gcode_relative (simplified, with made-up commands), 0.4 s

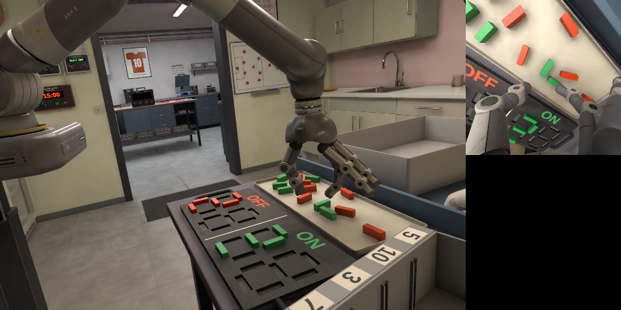R 702 -152 70, 1 -2 -100, 70 -71 2, 47, tips 0 -36 176, 30 125 157, 0 34 178, -30 124 157. Camera 398 -765 337, 19 95 -24, 97 -22 -11

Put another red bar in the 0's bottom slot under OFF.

G91 G1 X46.6 Y-32.4 Z-12.1 A0.0 B-0.2 C-10.1 S47.2
